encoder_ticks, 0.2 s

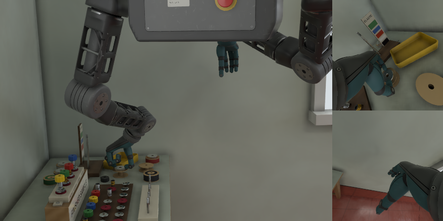R joints 42 2 -56 95 5 -96 56, 525 74 367, 0 0 -100, 100 0 0, 96, tips 15 -12 123, 21 106 124, 4 106 125, -13 107 122. L joints -7 19 -9 81 -19 -78 105, 373 429 24, 0 0 -100, -3 -100 0, 19, tips 17 -22 107, 18 -69 108, 6 -44 67, -10 -41 59. Torso joints 596. Base. Camera -1081 -275 591, 92 33 -21, 33 -94 -3
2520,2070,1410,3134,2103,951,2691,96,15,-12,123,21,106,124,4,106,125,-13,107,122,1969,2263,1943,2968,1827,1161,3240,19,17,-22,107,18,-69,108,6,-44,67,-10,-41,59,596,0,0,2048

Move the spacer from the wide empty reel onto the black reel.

2520,2070,1410,3134,2103,951,2691,96,15,-12,123,21,106,124,4,106,125,-13,107,122,1964,2265,1945,2984,1829,1151,3235,5,16,-25,105,18,-65,107,6,-44,65,-10,-41,58,596,0,0,2048
